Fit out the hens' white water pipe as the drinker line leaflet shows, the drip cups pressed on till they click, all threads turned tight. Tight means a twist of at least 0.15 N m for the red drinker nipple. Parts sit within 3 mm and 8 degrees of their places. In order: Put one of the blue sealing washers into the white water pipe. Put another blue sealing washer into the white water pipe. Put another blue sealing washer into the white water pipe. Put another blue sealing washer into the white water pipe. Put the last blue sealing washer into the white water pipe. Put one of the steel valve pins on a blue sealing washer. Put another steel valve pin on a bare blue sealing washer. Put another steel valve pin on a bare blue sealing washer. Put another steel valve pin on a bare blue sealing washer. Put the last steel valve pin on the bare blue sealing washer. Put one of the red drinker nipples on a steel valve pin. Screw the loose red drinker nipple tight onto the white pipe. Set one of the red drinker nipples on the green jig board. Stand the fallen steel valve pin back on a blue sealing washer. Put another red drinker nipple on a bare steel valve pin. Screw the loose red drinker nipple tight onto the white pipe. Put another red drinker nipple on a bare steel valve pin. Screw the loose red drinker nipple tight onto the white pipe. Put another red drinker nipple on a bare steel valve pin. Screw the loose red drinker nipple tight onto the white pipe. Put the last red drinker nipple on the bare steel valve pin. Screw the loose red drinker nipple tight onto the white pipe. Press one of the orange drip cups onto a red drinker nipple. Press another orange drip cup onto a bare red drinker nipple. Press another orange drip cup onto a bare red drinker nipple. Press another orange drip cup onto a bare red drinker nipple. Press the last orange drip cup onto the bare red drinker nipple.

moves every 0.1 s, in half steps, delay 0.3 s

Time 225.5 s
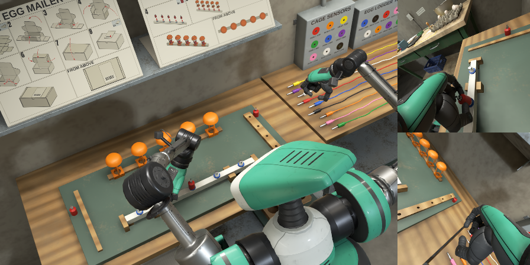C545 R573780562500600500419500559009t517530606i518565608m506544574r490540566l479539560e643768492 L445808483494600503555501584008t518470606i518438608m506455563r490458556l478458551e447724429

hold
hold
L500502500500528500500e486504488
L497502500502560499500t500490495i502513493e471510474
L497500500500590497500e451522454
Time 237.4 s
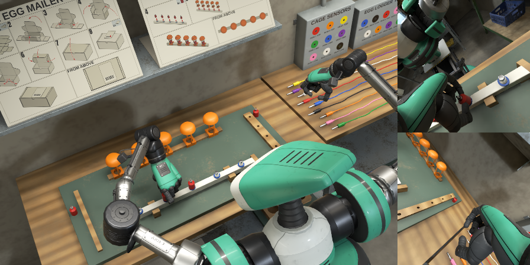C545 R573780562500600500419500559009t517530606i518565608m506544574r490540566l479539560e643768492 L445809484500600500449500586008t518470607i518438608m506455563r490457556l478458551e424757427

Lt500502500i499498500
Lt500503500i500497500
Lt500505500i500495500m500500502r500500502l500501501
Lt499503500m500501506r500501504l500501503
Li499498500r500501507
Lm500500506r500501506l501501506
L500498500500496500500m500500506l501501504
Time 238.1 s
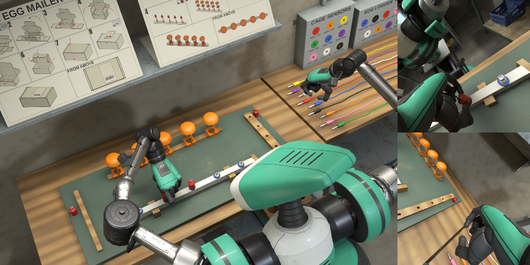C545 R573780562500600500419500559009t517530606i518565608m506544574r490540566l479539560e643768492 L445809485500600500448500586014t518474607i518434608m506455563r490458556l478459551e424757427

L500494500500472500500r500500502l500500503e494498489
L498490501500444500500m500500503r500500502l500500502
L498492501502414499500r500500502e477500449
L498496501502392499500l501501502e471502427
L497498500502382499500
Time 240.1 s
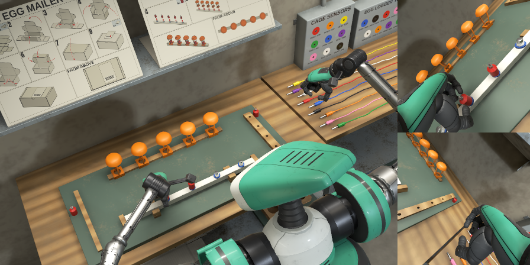C545 R573780562500600500419500559009t517530606i518565608m506544574r490540566l479539560e643768492 L444808484500600500531500405016t517475607i517431608m506456574r490459566l479461559e417760382

L506500498498380501500e537440620
L503498498498380501500
L506500498497382500500e547466600
L506502498497382500500e555458584
L506500501497384500500e557456570
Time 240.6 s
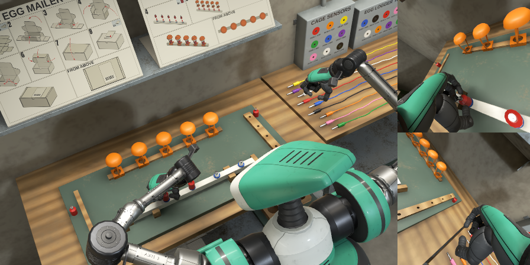C545 R573780562500600500419500559009t517530606i518565608m506544574r490540566l479539560e643768492 L444808484501600501598499478016t517475607i517431608m506456574r490459566l479461559e421746407

L504502502499398498500e543474551
L503506500500422500500e532484536
L502508499500456500500
L500502500500484500500
hold
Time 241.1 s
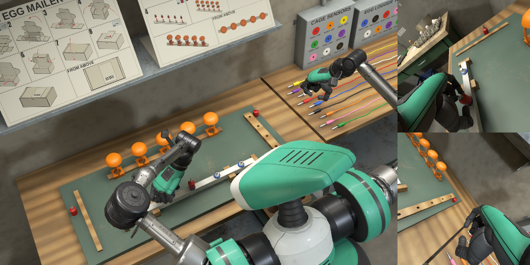C545 R573780563500600500419500559009t517530606i518565608m506544574r490540566l479539560e643768492 L445808484500600500570500571016t517475607i517431608m506456574r490459566l479461559e433737427

hold
Lt500497500i500503500
Lt501495500i501505500
Li501505500
Lt500497500i501505500
Li500500499
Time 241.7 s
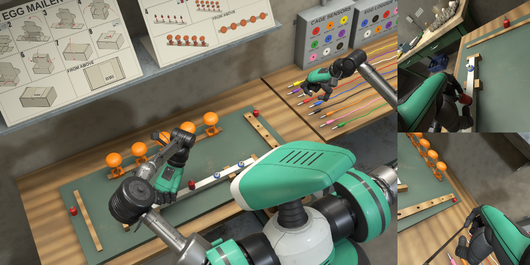C545 R573780562500600500419500559009t517530606i518565608m506544574r490540566l479539560e643768492 L445810484500600500555500584015t517475607i517432608m506456574r490459566l479461559e435737429

Lt500501499i500501499
Lt500498498i501505498m500500499r500500499l500500499
Lt501493496i502510496m500500497r500500497l500500498
L500498500500504500500t501490495i502513494l501500497
L500500500500526500500m500500497r500500497e501490492
L500500500500556500500t501488495i502513494m500500497r500500497l501499497
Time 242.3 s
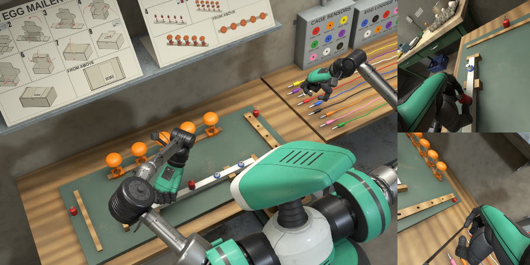C545 R573780562500600500419500559009t517530606i518565608m506544574r490540566l479539560e643768492 L445810484500600500555500583009t518471606i518436608m506456574r490459566l479461559e435737429

L499500498500586500500m500500497r500500497
L497500500500606500500m500500497r500500497l500500498e477490445
L497500500498614501500m500500497r500500497l500500498e460508430
L497502500498616501500e444540417
L496502501498616501500t500489495m500500497r500499498l500499498e434568404
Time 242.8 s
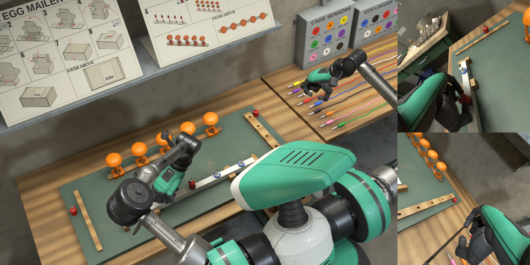C545 R573780562500600500419500559009t517530606i518565608m506544574r490540566l479539560e643768492 L445810483500600500581500559008t518469606i518438608m506456569r490460561l479460555e434735425

L493502500500616500500
L494502502498616501500e455578386
L496502501498616501500m500499498r499499499l500499499
L496504501497614500500
L496504501497612500500
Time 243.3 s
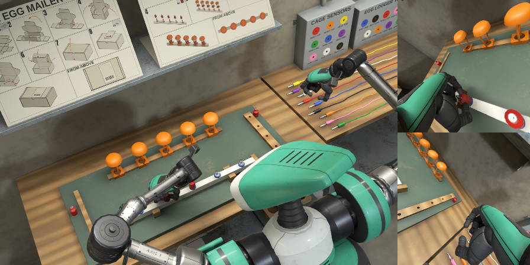C545 R573780562500600500419500559009t517530606i518565608m506544574r490540566l479539560e643768492 L444810483501600500592499460007t518469606i518438608m506456564r491459558l479460552e421745403

L496504501499606498500r500499499
L496504501499602498500
L497506500499598498500
L498506501499598498500
L501504502498600497500e498486534
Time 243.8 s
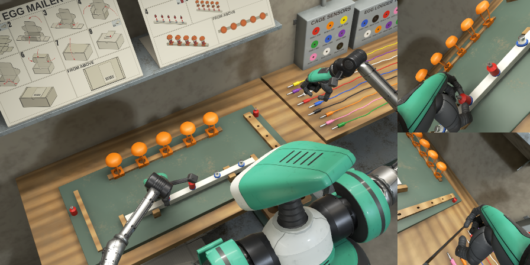C545 R573780562500600500419500559009t517530606i518565608m506544574r490540566l479539560e643769493 L444809484499600499516499401008t518469606i518438608m506455563r490458557l478459551e417761381

L501504502498604497500
L501504502496610498500
L501504502496614498500e500484594
L501504502496618498500
L503504500498618497500e514488609
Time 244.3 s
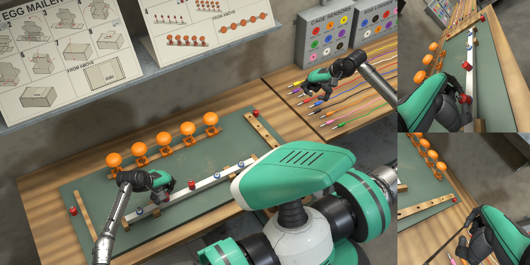C545 R573780562500600500419500559009t517530606i518565608m506544574r490540566l479539560e643768492 L444809485499600501434500425008t518469606i518438608m506455563r490458556l478459551e416761385

L503502500496618498500
L503502500497618500500e529488603
L502502499497616500500
L502502499496600501500
L500502500496578501500
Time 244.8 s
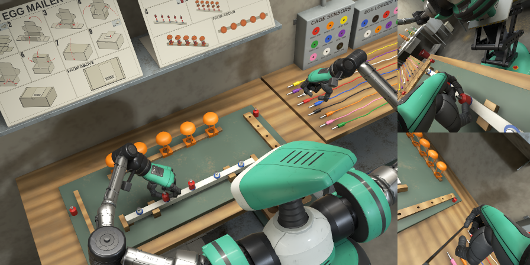C545 R573780562500600500419500559009t517530606i518565608m506544574r490540566l479539560e643768492 L445809485500600501402499518008t518469606i518437608m506455563r490458556l478459551e418758410

L500502500497544500500e515494526
L500500500498516501500
hold
hold
Lt500492496i502511495
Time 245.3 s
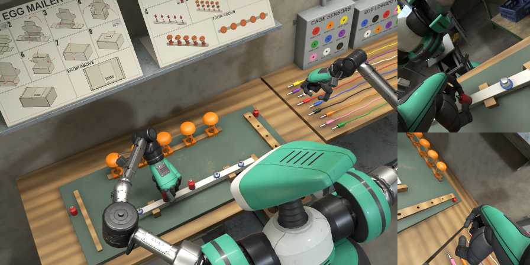C545 R573780562500600500419500559009t517530606i518565608m506544574r490540566l479539560e643768493 L445810485501600501441500581008t518469606i518438608m506455563r490458556l478459551e424757426

Lt500497499i501504499
Lt500501500i500499500
Lt500502500
Lt500502500i500498500
Lt500503500i500498500
Lt499504500i499495500m500500502r500501501l500501501
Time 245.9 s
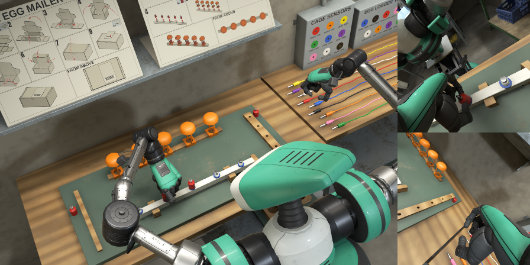C545 R573780562500600500419500559009t517530606i518565608m506544574r490540566l479539560e643769493 L445810485500600501442499582009t518470607i518437608m506455563r490458556l478459551e424757426

Lt499503500i499496499m500501506r500501504l501502503
Lm500502507l500502505
Lm500501507r500501507
L500500500500496500500m500500506
L500494500500472500500i500501500r500501505l501500502
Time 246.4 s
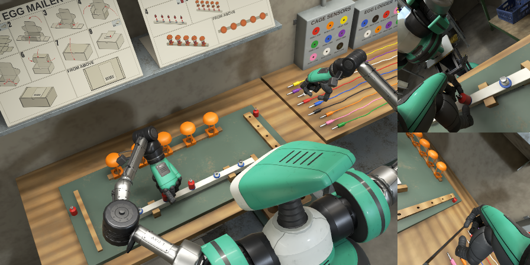C545 R573780562500600500419500559009t517530606i518565608m506544574r490540566l479539560e643769493 L445810485500600500442500582016t518474606i517432608m506456565r490458558l478460552e424757426

L500490500500442500500r500500502
L497492500502410499500m500500501l501500502e474504442
L496498498502388499500l500500502e469502418
L496498498502378499500
L496500498502376499500e473506390
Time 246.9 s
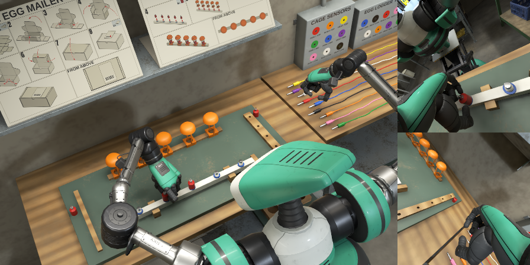C545 R573780563500600500419500559009t517530606i518565608m506544574r490540566l479539560e643769493 L445809485500600500427500569016t517475606i517432607m506457573r490460565l479461557e423757424

L496500498503376500500l500500501
L496498498503378500500
L498498497503382500500
L498498497503388500500e505514416
L500498497503394500500
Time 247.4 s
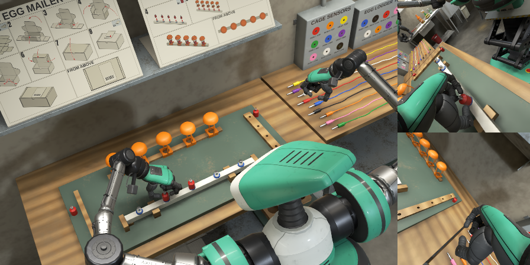C545 R573780562500600499419500559009t517530606i518565608m506544574r490540566l479539560e643768492 L444809485499600499404499471015t517475606i517432607m506457574r490460566l479461559e416758399

L500498497503398500500
L500500497502400499500
L499498498502398499500
L499498498503396500500
L502496499501392502500e496476555
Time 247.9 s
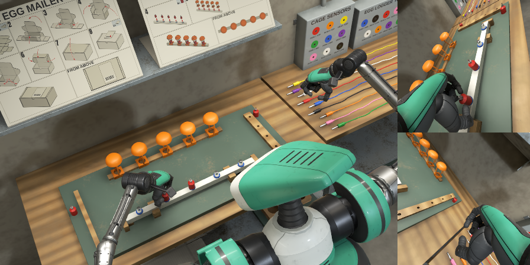C545 R573780562500600500419500559009t517530606i518565608m506544574r490540566l479539560e643768493 L444808484499600499470499405015t517475606i517432607m506457574r490460566l479461560e417762380

L503498500501386502500
L503500500500380500500r500500501e507444607
L504498499500378500500e521432619
L504498499500376500500
L504498499498376501500e539456620
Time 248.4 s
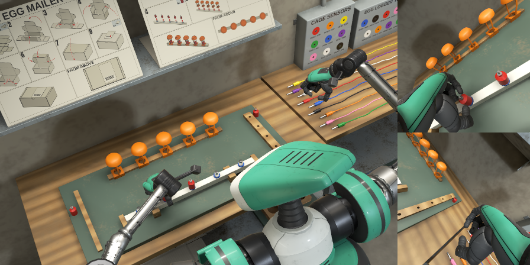C545 R573780562500600500419500559009t517530606i518565608m506544574r490540566l479539560e643769493 L444808484501600500559499419015t517475606i517432607m506457574r490460566l479461560e417758388

L504500499497376500500e553448608
L504500499497376500500e562440591
L504502499498390501500e555456571
L504506499498410501500e543472551
L502506499499444498500
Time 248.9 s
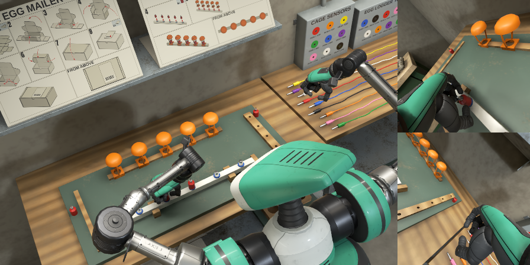C545 R573780562500600500419500559009t517530606i518565608m506544574r490540566l479539560e643768492 L444809484501600501599499514015t517475606i517432607m506457574r490460566l479461560e424744416

L500502500499476498500
hold
L500498500500500500500
L502500499t500499500i500501500
Lt500495500i500505500
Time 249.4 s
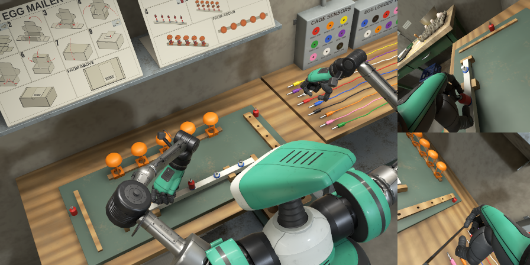C545 R573780562500600500419500559009t517530606i518565608m506544574r490540566l479539560e643768492 L445810484500600500569500572015t517475606i517432607m506457574r490460566l479461560e433738428

hold
Li500505500
Lt500498500i500499500
Lt500502499i500502499
Lt501491495i502512494m500500498r500500498l500500498
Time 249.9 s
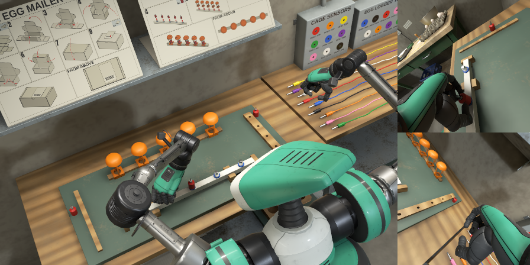C545 R573780562500600500419500559009t517530606i518565608m506544574r490540566l479539560e643768492 L445810484500600500569500572010t517471607i517435608m506457574r490460566l479461560e433738428

Lt502480489i504521487m500500497r500500497l501500497
Lt503474486i505524484m500500497
L500498500500520500500t503475486m500500497r500500497l501499497
L498500501500548500500t504474484i505526482m500500497r500500497e496490481
L498502501500578500500t503474484m500500497r500500497l500500498
L498502501500600500500m500500497r500500497l500500498
